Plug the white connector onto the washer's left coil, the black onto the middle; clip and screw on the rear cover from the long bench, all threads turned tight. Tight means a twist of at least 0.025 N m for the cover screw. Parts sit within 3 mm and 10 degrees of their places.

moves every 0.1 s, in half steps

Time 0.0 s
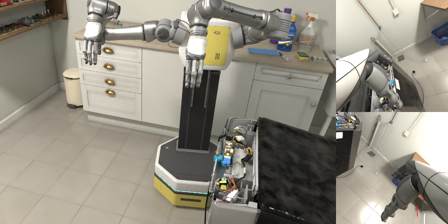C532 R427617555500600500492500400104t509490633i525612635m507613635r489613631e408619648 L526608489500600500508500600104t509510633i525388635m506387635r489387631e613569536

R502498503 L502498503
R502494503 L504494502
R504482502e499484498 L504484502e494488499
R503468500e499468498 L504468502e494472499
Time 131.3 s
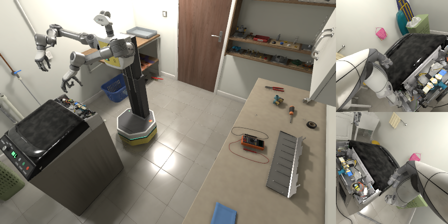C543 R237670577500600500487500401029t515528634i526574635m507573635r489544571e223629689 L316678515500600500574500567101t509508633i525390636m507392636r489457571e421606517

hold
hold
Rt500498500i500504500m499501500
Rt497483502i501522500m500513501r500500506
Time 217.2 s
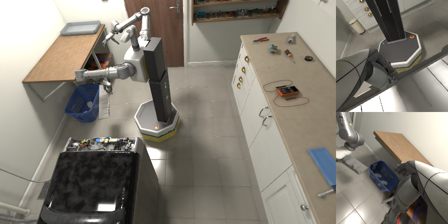C551 R316760714500600500404500471104t507473626i525630624m507630624r489630620e421702756 L297845616487597481402484489000t517457633i525444635m508445634r489453560e287737560

R502456499e494460500 L502454499t504456472e501458504
R501456497e494458500 L502456499t504456472e500458504
R501456497e494460500 L501456497t504456472e501460502
R503458497e494462500 L501458497t504456472e501462502
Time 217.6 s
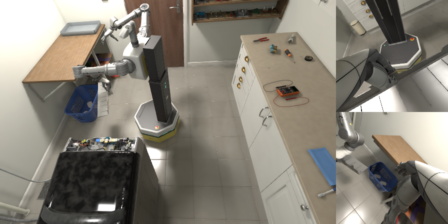C551 R316751714500600500404500471104t507473626i525630624m507630624r489630620e421693756 L297836616487597481402484489000t517457633i525444635m508445634r489453560e287727560

R503456497e494460500 L501456497t504456472e501460504
R501454497e494458500 L502452499t504456472e500456504
R501458497e494460500 L502456499t504456472e500460504
R501460497e494462500 L501460497t504456472e501464504
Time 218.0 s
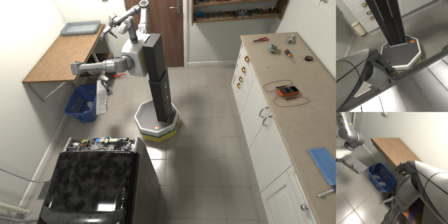C551 R316743714500600500404500471104t507473626i525630624m507630624r489630620e421684756 L297827616487597481402484489000t517457633i525444635m508445634r489453560e287719560

R501460497e494462500 L501460497t504456472e501464504
R501458497e494462500 L501458497t504456472e501462504
R503458497e494462500 L501458497t504456472e501462504
R503456497e494460500 L501454497t504456472e501460502
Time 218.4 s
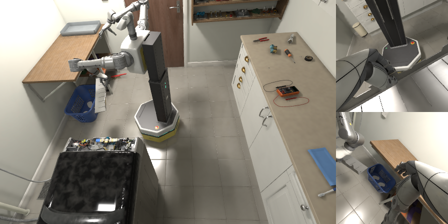C551 R316734714500600500404500471104t507473626i525630624m507630624r489630620e421676756 L297819616487597481402484489000t517457633i525444635m508445634r489453560e287711560

R503456497e494460500 L502456499t504456472e501460504
R501454497e494460500 L502454499t504456472e500460504
R501460497e494462500 L501460497t504456472e500464504
R501460497e494464500 L501458497t504456472e501464502
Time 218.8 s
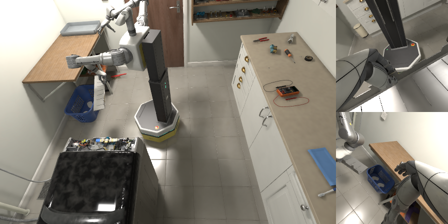C551 R316726714500600500404500471104t507473626i525630624m507630624r489630620e421667756 L297810616487597481402484489000t517457633i525444635m508445634r489453560e287702560

R503462497e494466500 L501462497t504456472e501466504
R503462497e494466500 L502462499t504456472e500464504
R501464497e492466501 L502464499t504456472e500468504
R501460497e492464501 L501460497t504456472e501464504
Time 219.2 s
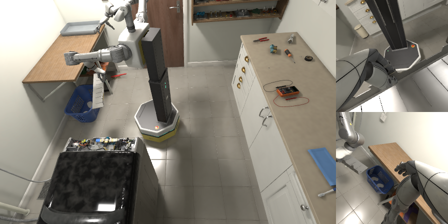C551 R316718714500600500404500471104t507473626i525630624m507630624r489630620e421659756 L297803616487597481402484489000t517457633i525444635m508445634r489453560e287695560

R501458497e492460501 L501456497t504456472m498516492e501460504
R503454497e494458500 L501454497t504456472e500458504
R503458497e494460500 L504456499t504456472e500460504
R503460497e494462500 L502458499t504456472e501462504
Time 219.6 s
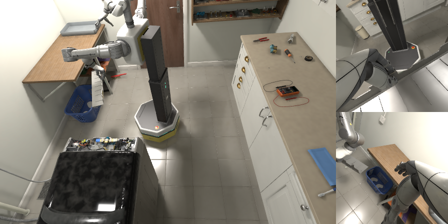C551 R316709714500600500404500471104t507473626i525630624m507630624r489630620e421651756 L297794616487597481402484489000t517457633i525443635m505445634r489453560e287686560

R501464497e492464501 L501464497t504456471m500515492e502466506
R501470497e490466502 L501470497t504456472m500514493e500472506
R501480497e492478501 L503480497t504456471e503482507
Re494490500 Lt504456472m498516492e503492507
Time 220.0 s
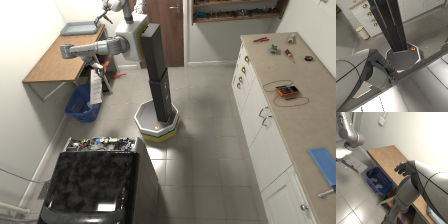C551 R316704714500600500404500471104t507473626i525630624m507630624r489630620e421644756 L297788616487597481402484489000t517457633i525444635m509445635r489453560e287679561

Lt504456472m496516491
L500494500t504456472
R502496495 Lt504456472
Lt504456472
